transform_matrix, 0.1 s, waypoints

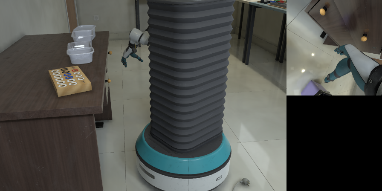R 0 -477 570, -53 -11 -84, 64 -70 -31, 96, tips 15 -12 123, 21 106 124, 4 106 125, -12 107 122, -28 104 102. Base. Camera 977 961 1141, -53 -73 -42, -80 60 -3
matrix: 0.555 0.638 -0.533 0.000 0.703 -0.702 -0.109 -0.477 -0.444 -0.315 -0.839 0.570; gripper: 0.096; thumb: 0.015 -0.012 0.123; index: 0.021 0.106 0.124; middle: 0.004 0.106 0.125; ring: -0.012 0.107 0.122; little: -0.028 0.104 0.102
base: 0.000 0.000 0.000

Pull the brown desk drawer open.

matrix: 0.526 0.659 -0.538 0.000 0.719 -0.682 -0.134 -0.479 -0.455 -0.316 -0.832 0.571; thumb: 0.015 -0.005 0.123; index: 0.021 0.099 0.124; middle: 0.004 0.101 0.125; ring: -0.012 0.102 0.122; little: -0.028 0.101 0.104
base: 0.000 0.000 0.001
